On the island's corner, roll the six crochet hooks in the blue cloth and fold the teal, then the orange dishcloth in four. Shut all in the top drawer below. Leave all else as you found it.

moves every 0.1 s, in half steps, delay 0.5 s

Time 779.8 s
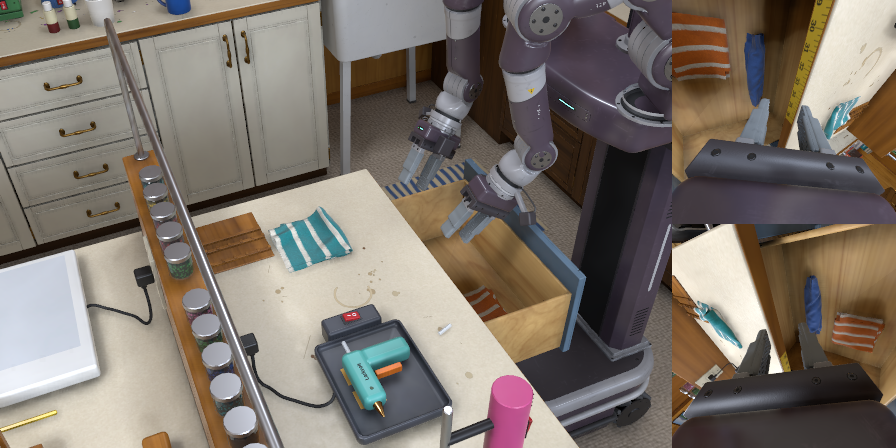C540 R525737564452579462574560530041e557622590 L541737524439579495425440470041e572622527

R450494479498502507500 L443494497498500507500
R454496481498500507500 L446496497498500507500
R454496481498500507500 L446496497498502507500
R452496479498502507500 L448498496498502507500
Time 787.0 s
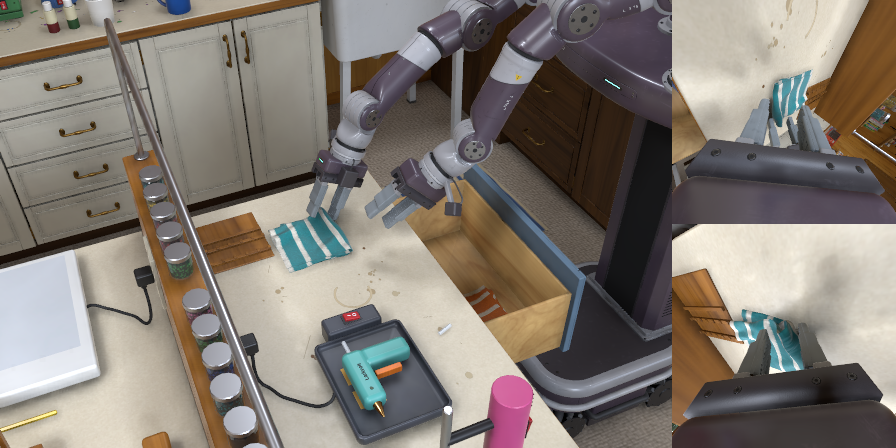C540 R479741542461588474582547533036e555662592 L505726522426567494436428474041e587629533

R505498503500500500496
R505498503
R505498503500500500496
R507498502
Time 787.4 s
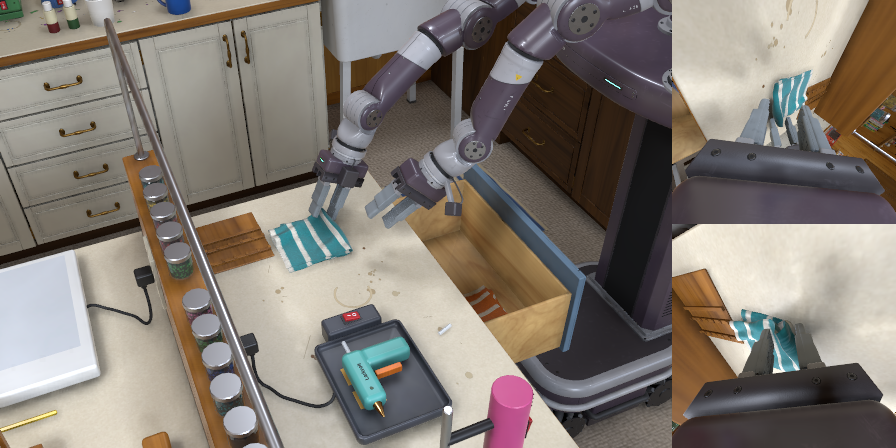C540 R480741542461588474582546534028e555662592 L505726522426567494436428474041e587629533

R507498502500500497496
hold
R505500503500500500496
hold
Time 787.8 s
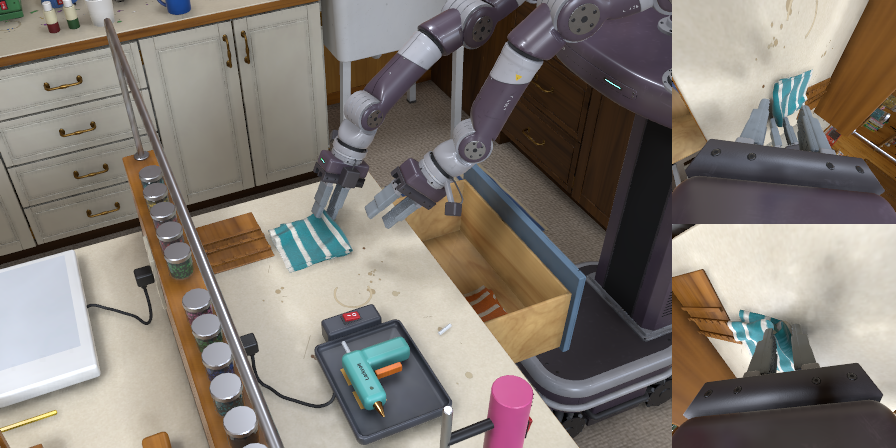C540 R480741542461588474582546534020e555661592 L505726522426567494436428474041e587629533

R504498502500500500497
hold
R501496502500500500497
R501496502
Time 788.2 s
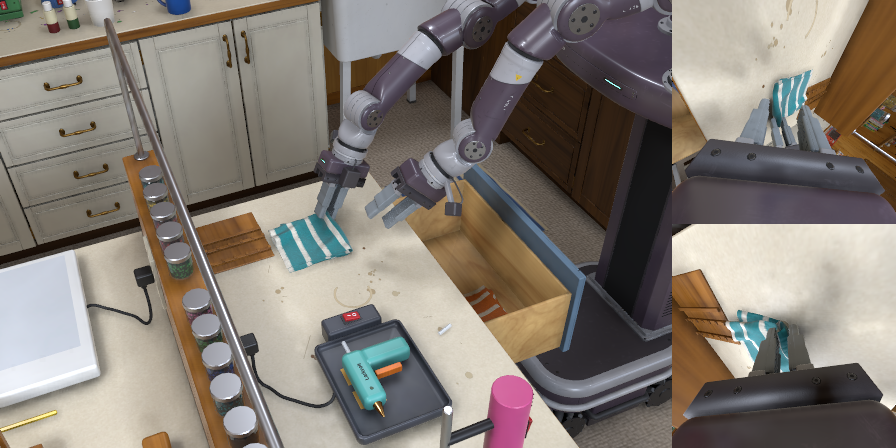C540 R481742542462589475583545534012e555661592 L505726522426567494436428474041e587629533

hold
hold
hold
hold
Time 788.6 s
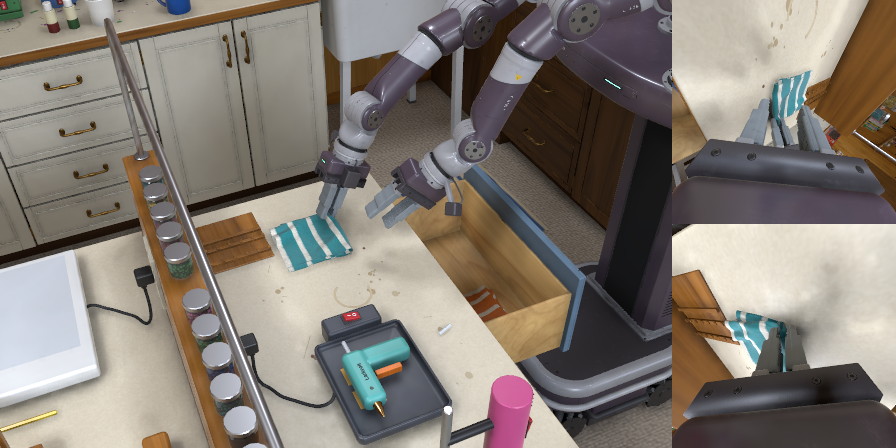C540 R481742542462589475583545534010e555661592 L505726522426567494436428474041e587629533

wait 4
R505496503
hold
hold
hold
R505498503497500505500 L503500503
R508496504495500509500 L503504507498498501500
R510492502493500511500 L505504509497498503500
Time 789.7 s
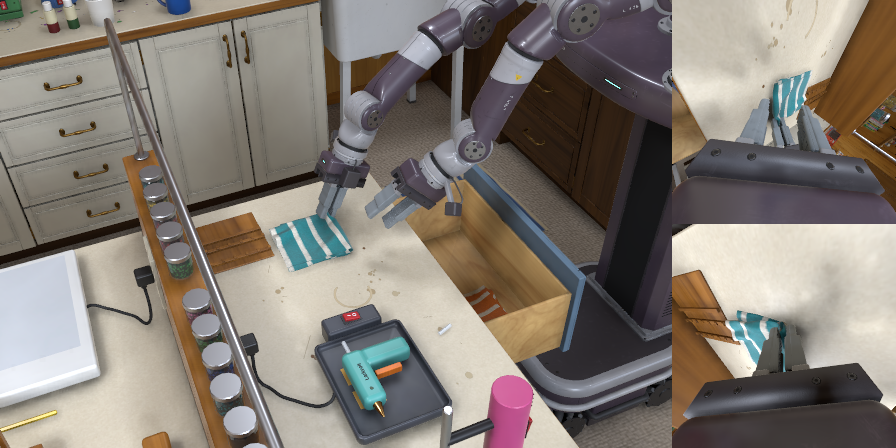C540 R481742543462589475583545534010e555660592 L505726522426567494436428474041e587629533

R510492502493498511500 L505504509496498501500
R509492505493498511500 L505504509
R509494505495500509500 L503504507498498501500
R508494504495500509500 L505504506497498503500
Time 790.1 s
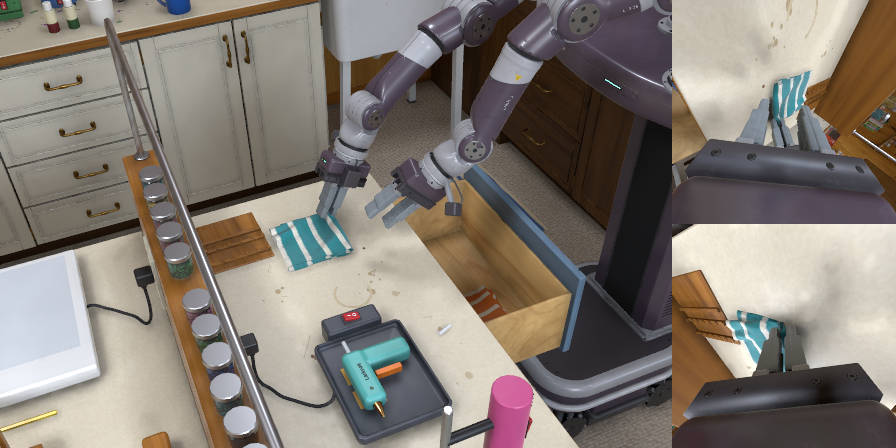C540 R481742543460588473582547533010e556657592 L505726522426567494436428474041e587630533

R510492502494498512500 L505504506497498503500
R511490504493498513500 L503504507
R514490504494498512500 L503504510
R511492504493498511500 L505504509
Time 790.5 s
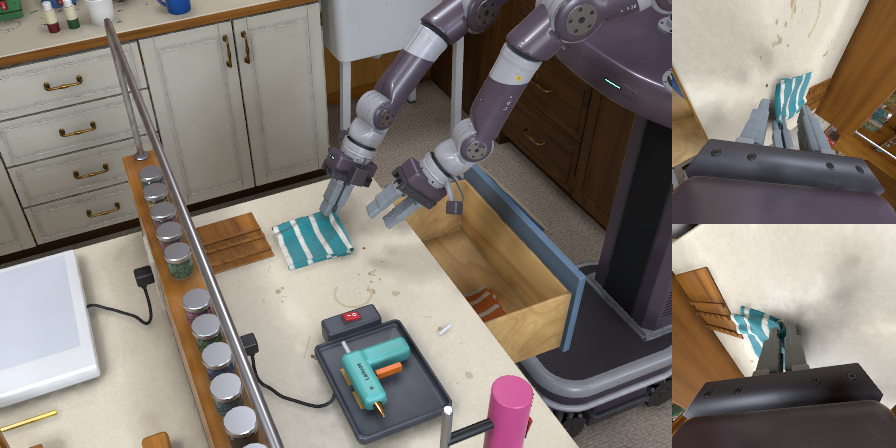C540 R483741544453583469577555531010e557652593 L506727524426567492437427475041e586631535

R511492504493498511500 L503504507
R512490503493500513500 L503504507501502502500
R514488504493498513500 L505504509
R514488504494498512500 L506504508
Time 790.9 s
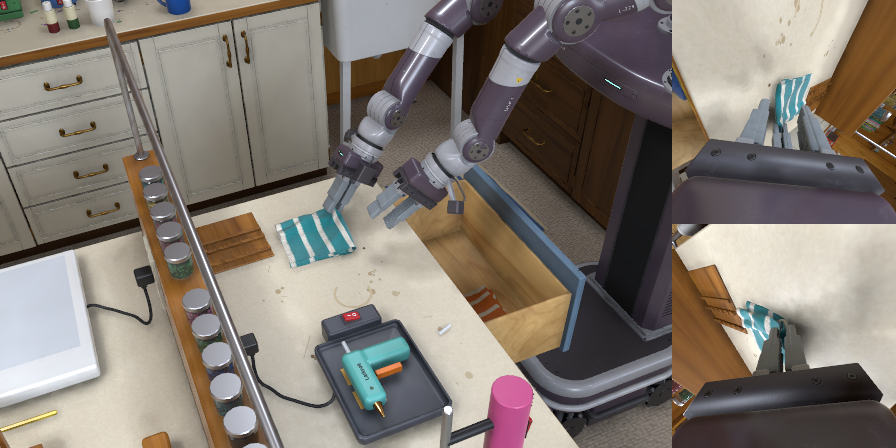C540 R485739544447577464572563529010e559648594 L506729525425565490438425475041e586632536

R512488506493498511500 L505502506500500503500
R508492504
R504496502e492494493 L501500502e501504502
Le500504500
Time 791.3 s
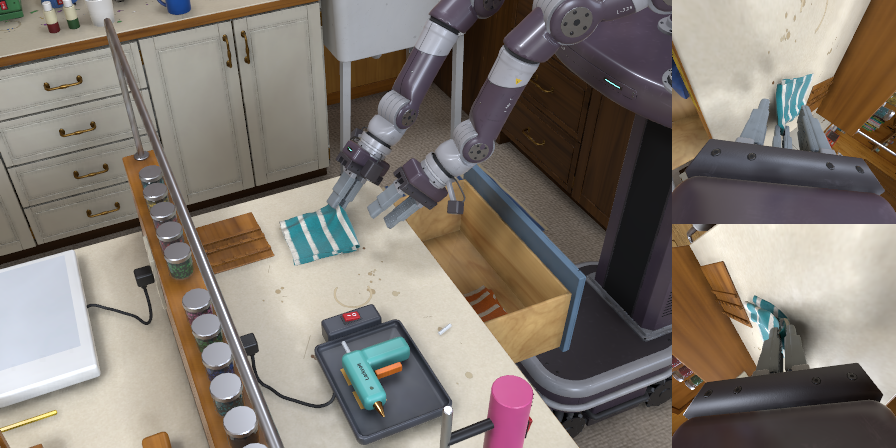C540 R487738545440570460566571526010e561646595 L507730527425565491439425475041e586633537

hold
hold
hold
L486496498
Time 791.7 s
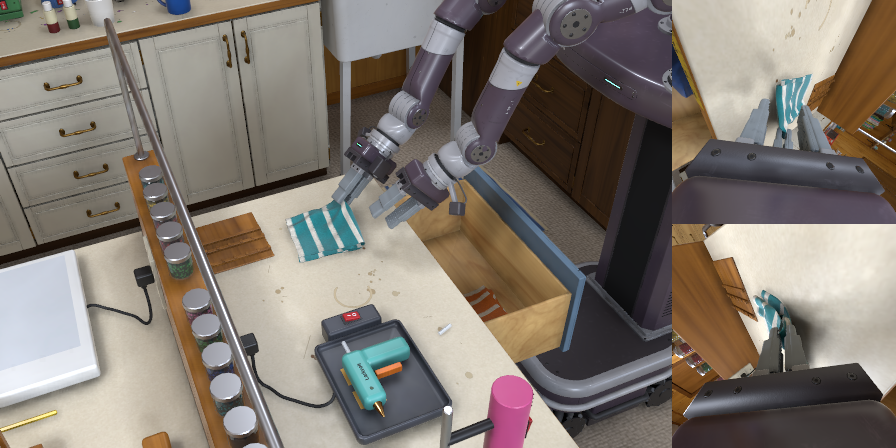C540 R489736546437565457561576524010e561645595 L507731528424564491439424475041e586634538

L468494495498500501500
L460494491500500503500
L460496491500502503500
L458496490498502504500
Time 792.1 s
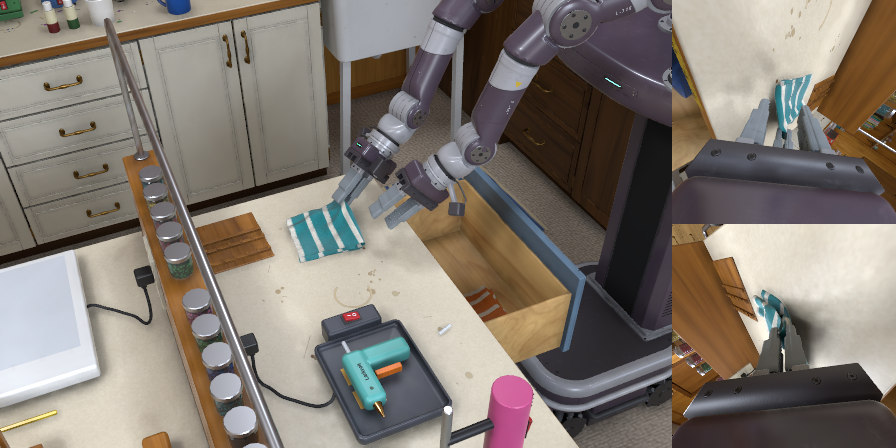C540 R489736546437565457561575524010e561644595 L507731528424564491439424475041e586634538

L456498489
L453502489
L449506484498498504500
L455510485
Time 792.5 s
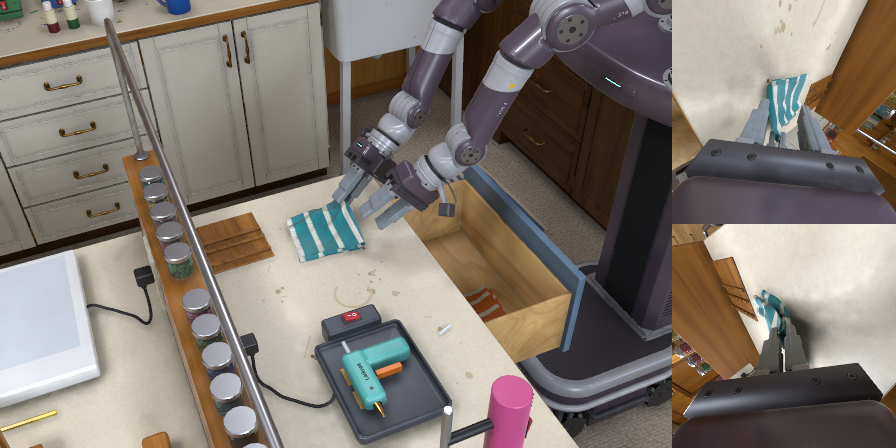C540 R489736546437565457561575524010e561644595 L500730527423563491440424476041e584638537

L463512489
L479512493498500501500
L493512498
L500512500
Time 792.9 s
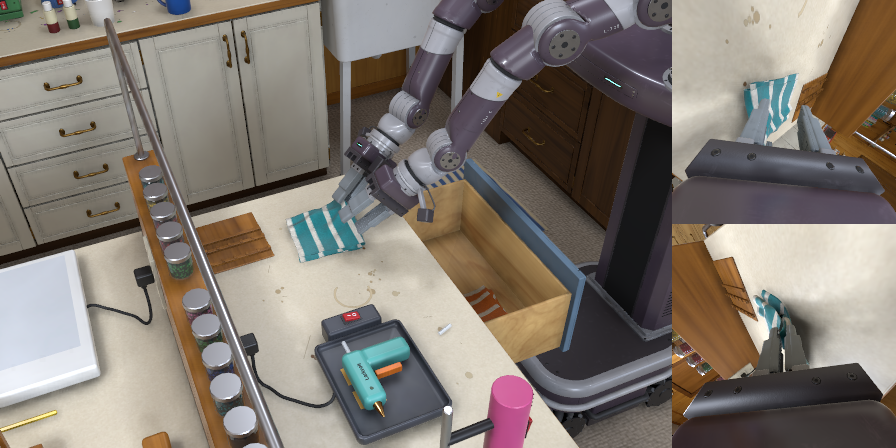C540 R489736546437565457561575524010e561644595 L490731524422562491441423477041e581646536

L501510502
hold
hold
L503498500
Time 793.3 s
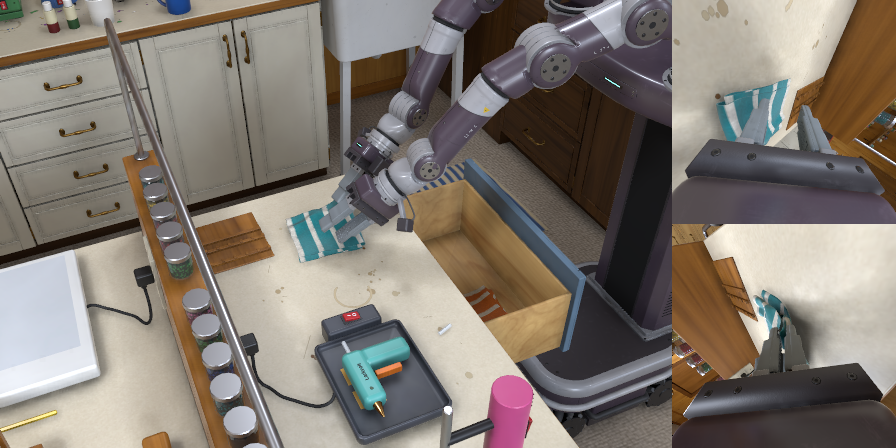C540 R489736546437565457561575524010e561644595 L483734522421561490442422477041e580652535

hold
hold
hold
hold
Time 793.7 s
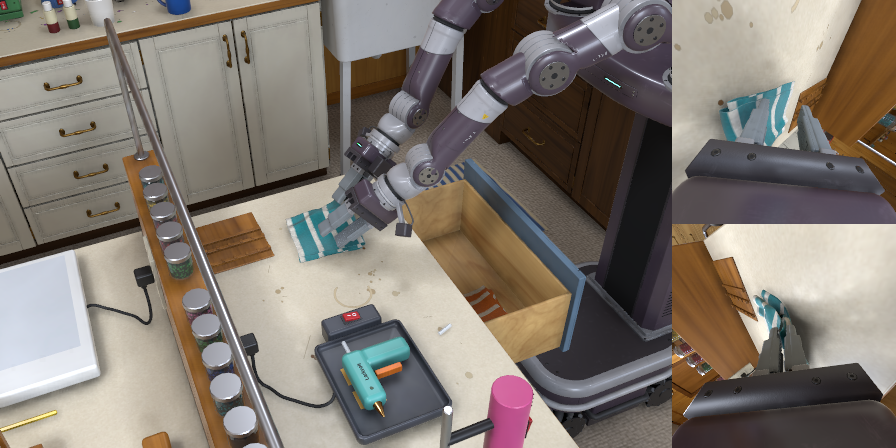C540 R489736546437565457561575524010e561644595 L482736522421561490442421477041e580655535

L503500500
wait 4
L501498502
hold
hold
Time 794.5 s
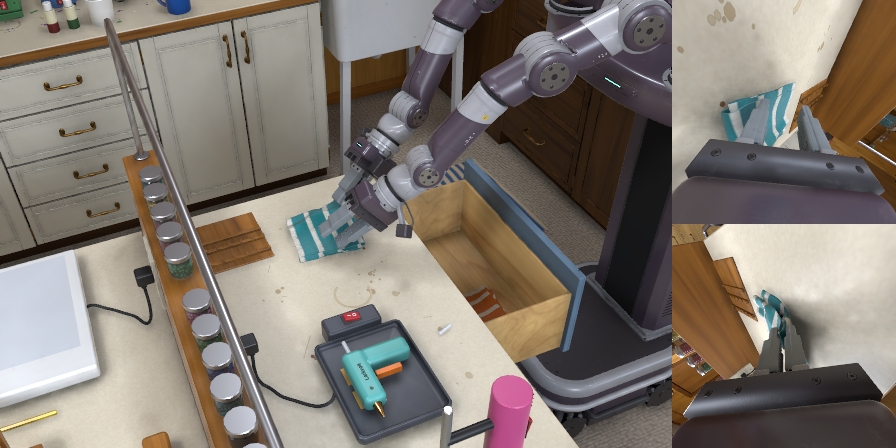C540 R489736546437565457561575524010e561644595 L482737522421561490442421477041e580656535

L503498500
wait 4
L503500503
hold
L503500500
L503500500
L503502500
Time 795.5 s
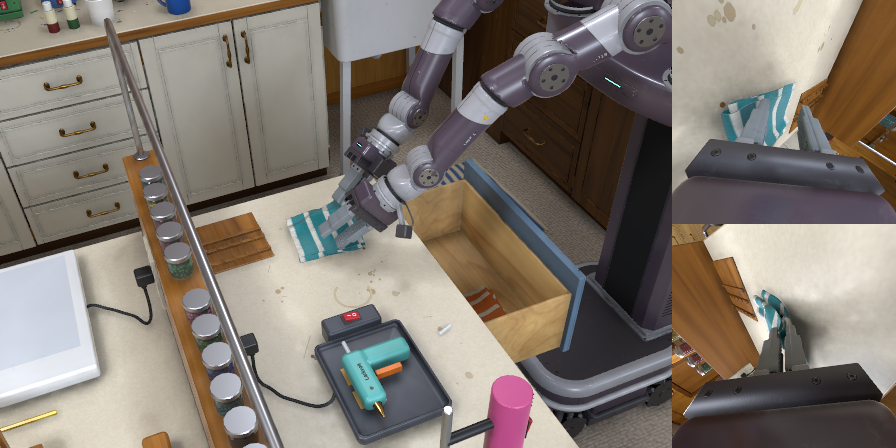C540 R489736546437565457561575524010e561644595 L482737522421561490442421477041e580656535

hold
L503502500
L503498500
hold
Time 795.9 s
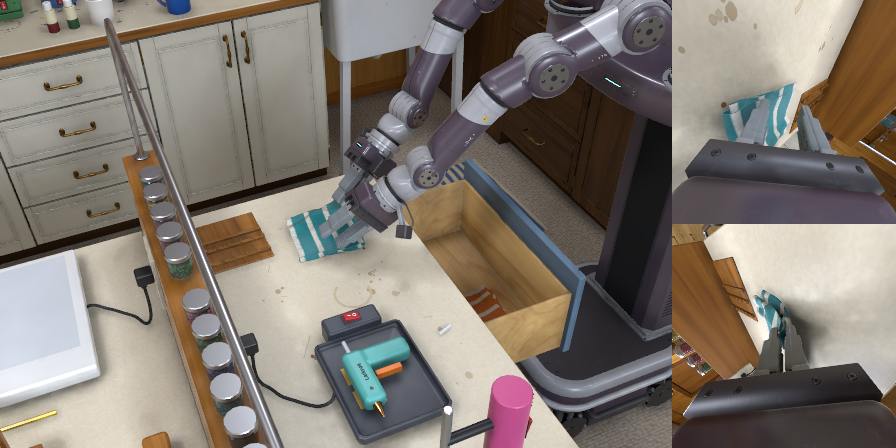C540 R489736546437565457561575524010e561644595 L482737522421561490443421477041e580656535

hold
hold
hold
hold
R504498502 L504498502
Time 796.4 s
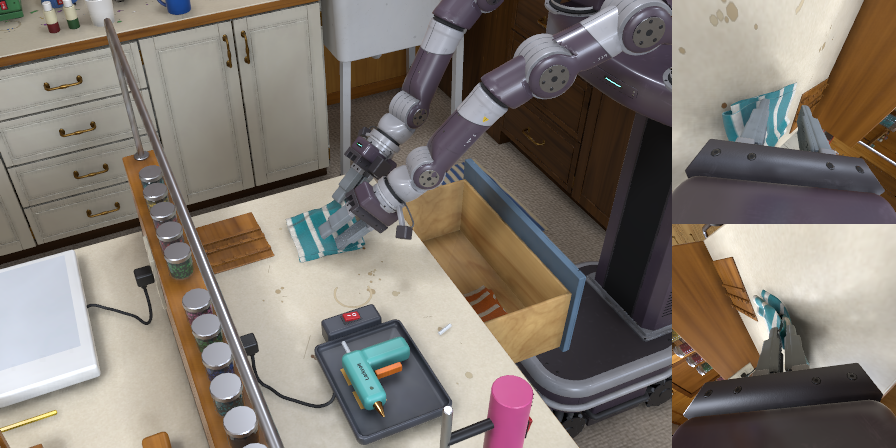C540 R489736546437565457561575524010e561644595 L482737522421561490443421477041e580657535

R507498502 L507498502
R508498504 L508498504
R510498502 L509500505
R510496502 L511500504
R511496504 L512500506
R512498506 L514500504
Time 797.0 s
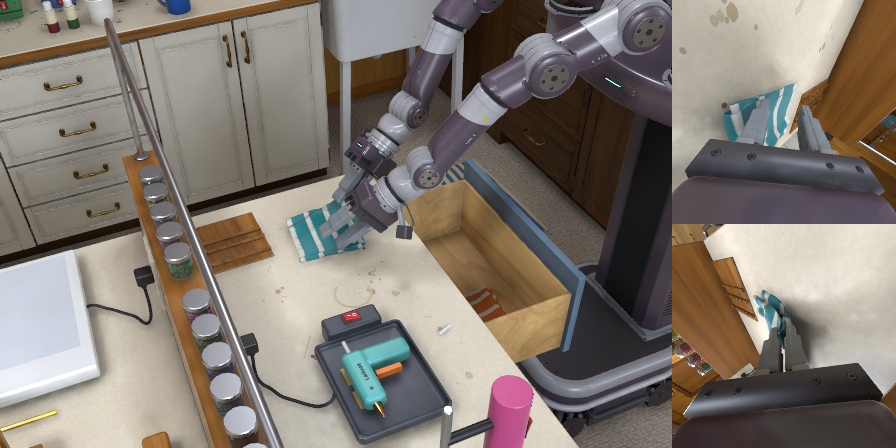C540 R489736546437565457561575524010e561644595 L483737522421561490443421477041e580656535

R514500504 L515500506
R514498504 L515500506
R515498506 L515500506
R516498507 L518500506
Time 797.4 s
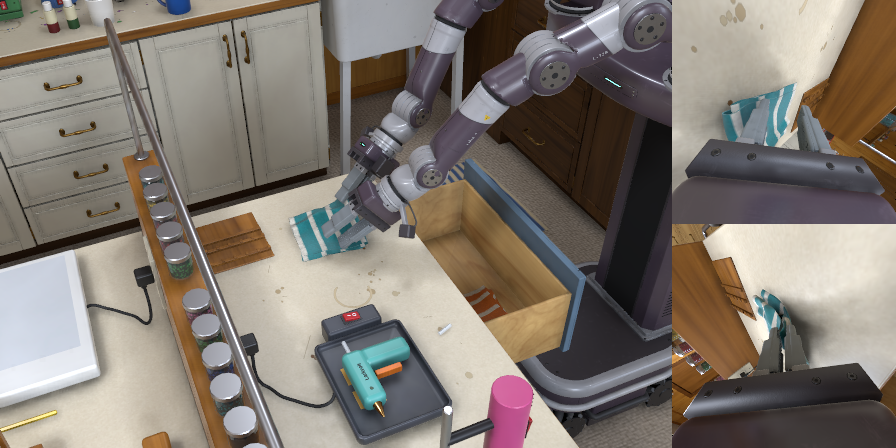C540 R491736547437565457561575524010e561643595 L484737523421561490443421477041e580655536

R518500506 L519500508
R518498506 L519500508
R519498508 L522500508
R520498509 L522500508
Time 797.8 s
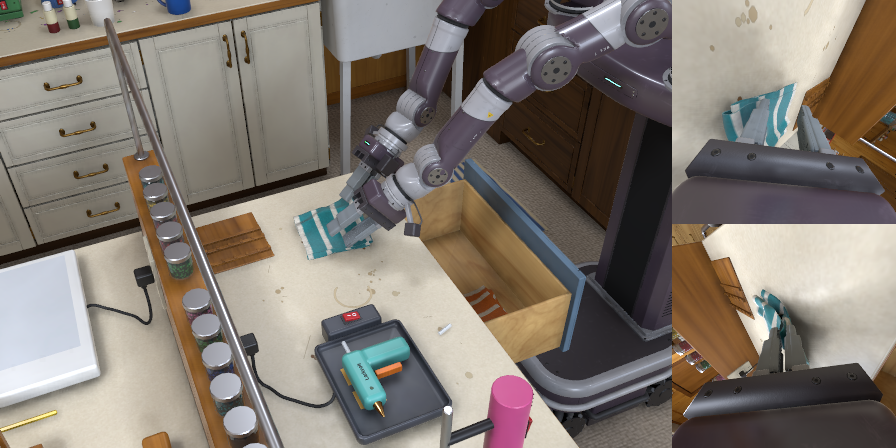C540 R493736548437565457561575524010e562641595 L487737524421560489443421477041e581652536

R522500508 L523500510
R522500508 L523500510
R523500510 L524500511
R526498510 L524500511
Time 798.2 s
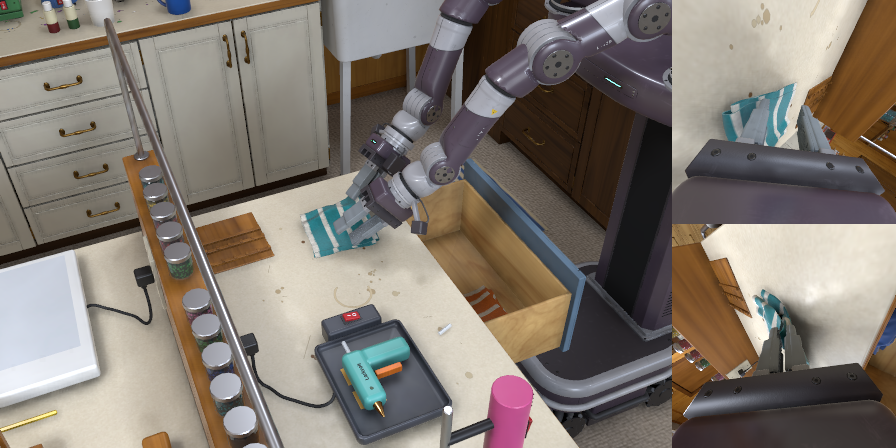C540 R497736549437565457561576524010e563640595 L490737525421560489443421477041e582650537

R526500510 L524500511
R515498506 L516500507
L507500502
hold
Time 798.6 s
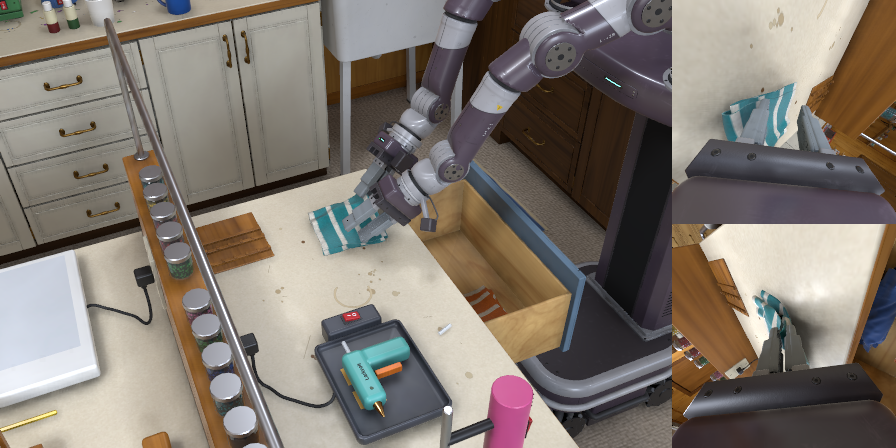C540 R501736551437565457561575524010e565638595 L495738527421560489443421477041e583647538

hold
hold
hold
R500498497
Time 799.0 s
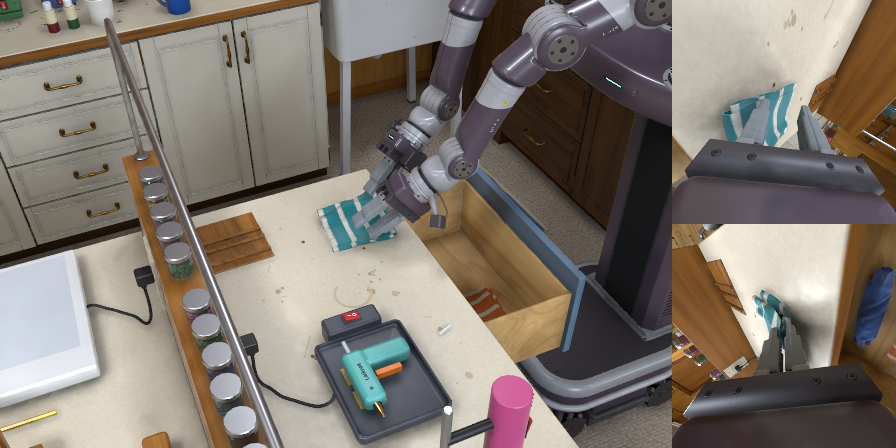C540 R505736553437565457561575524010e566637596 L499738529421560489443421477041e583645539

hold
hold
hold
R508500504 L510500502
R516500507 L518500506
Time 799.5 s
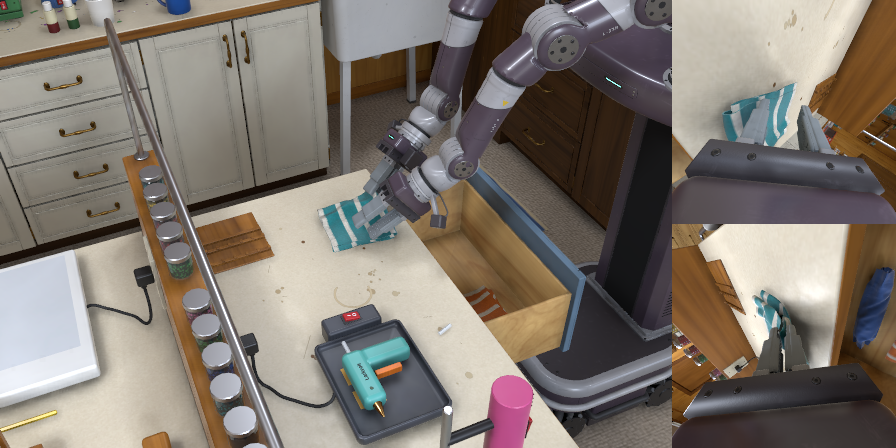C540 R505736552437565457561575524010e566637595 L499738529421561489443421477041e583645539

R522500508 L520500509
R521498507 L520500509
R519500508 L520500509
R518500509 L519500508
R519500508 L519500508
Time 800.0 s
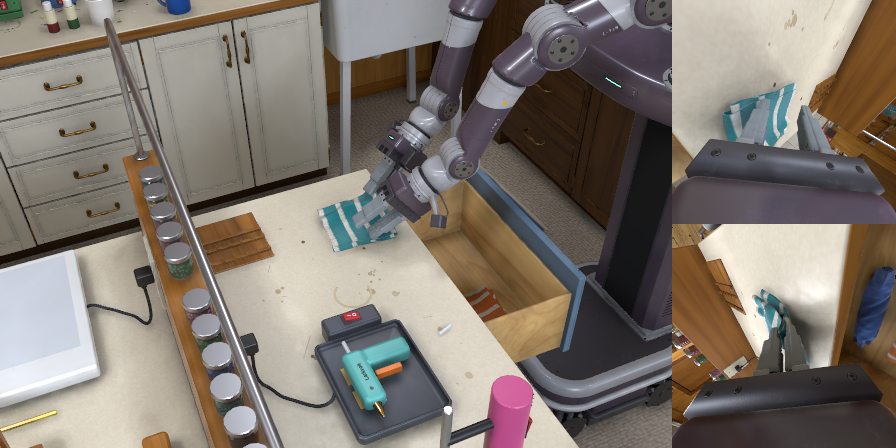C540 R505737552437565457561575524010e566637595 L499738529421561489443421477041e583645539

R519500508 L520500509
R519500508 L522500508
R519500508 L522500508
R521500507 L519500508
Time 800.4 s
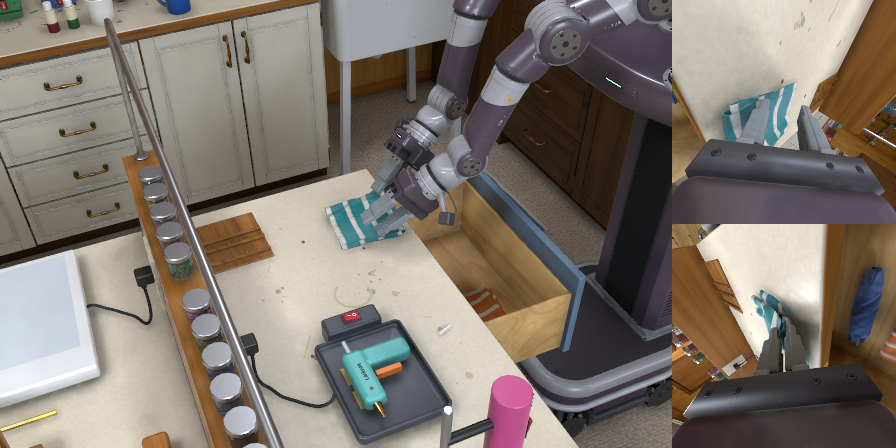C540 R510737554437565457561575524010e568636595 L504738531421560489443421477041e584643540

R521502507 L519500508
R519500508 L519500508
R519500508 L520500509
R519500508 L520500509
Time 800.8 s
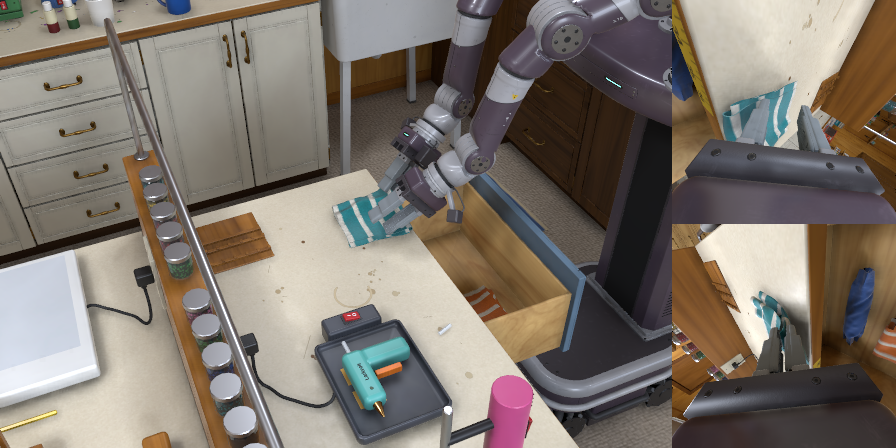C540 R513737556437565457561575524010e569635595 L508738532421560489443421477041e585641541

R519500508 L520500509
R519500508 L519500508
R518500506 L519500508
R512500506 L514500504
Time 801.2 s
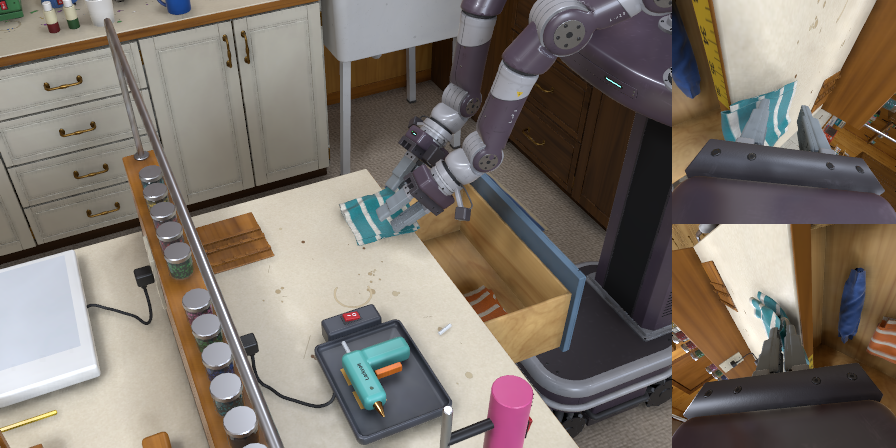C540 R517738558437565457561575524010e570634595 L511738534421560489443421477041e586640542

hold
hold
hold
R502498499 L504488502501502504500
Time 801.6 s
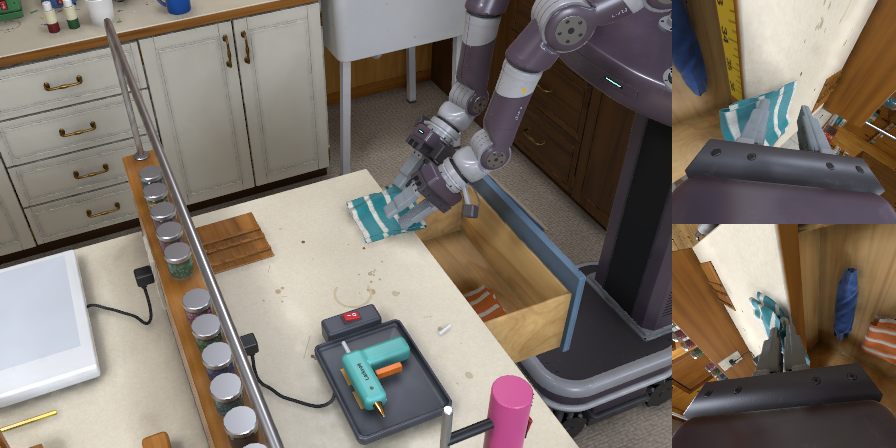C540 R521738559437565457561575524010e571634595 L515738535421560489443421477041e587639543

L508474504502502506500
L511472507502502509500
L515476509500504510503
L520484509499502508500
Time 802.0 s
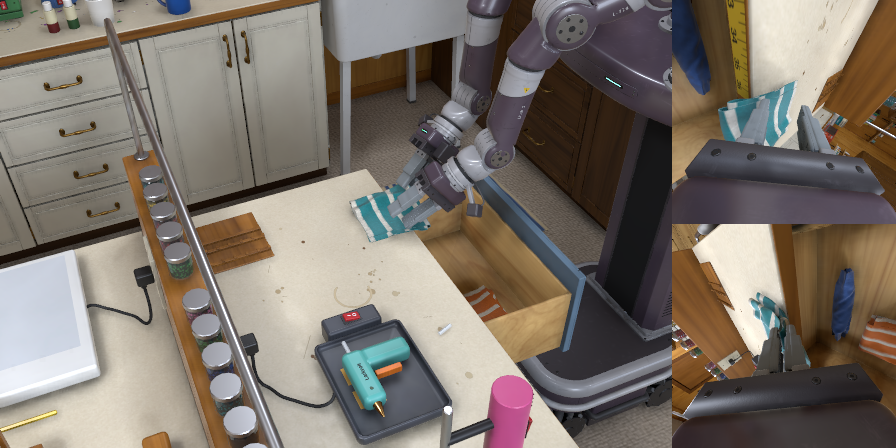C540 R522738560437565457561575524010e572634595 L516738536421561489443421478041e587638543

L524490511498500510500
L528492513496500511500
L534494514494500512504
L535496515496500511500
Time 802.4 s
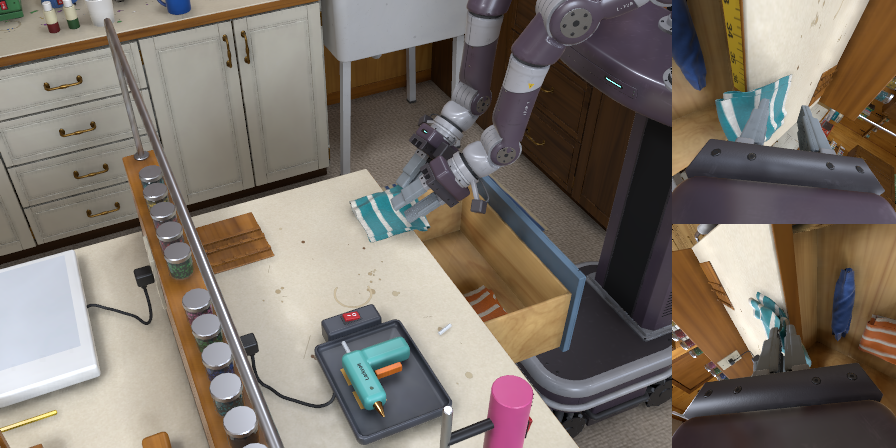C540 R522738559437565457561575524010e572634595 L519733537418556491447418478044e589635543

L533496515496500511500
L531498513495500509500
L531504513493498511500
L526510513494498512500
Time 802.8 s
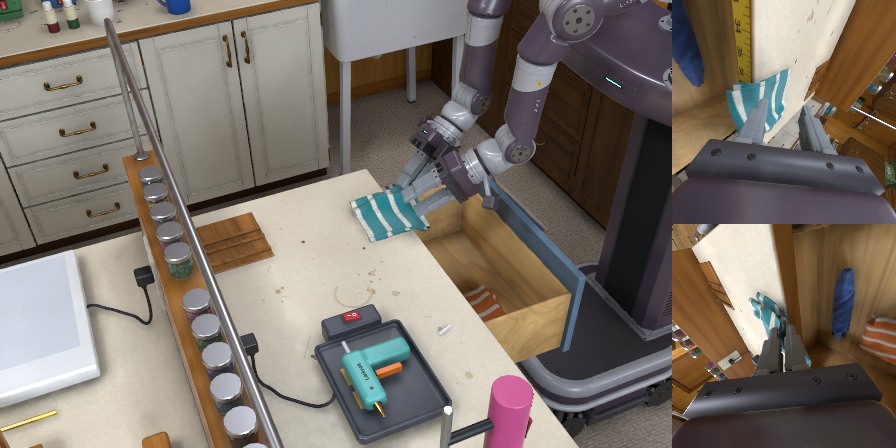C540 R522738559437565457561575524010e572634595 L525732539414550490453414480048e591636545

L522514511496498511504
L519518508496498511500
L515520506495498509500
L507522502
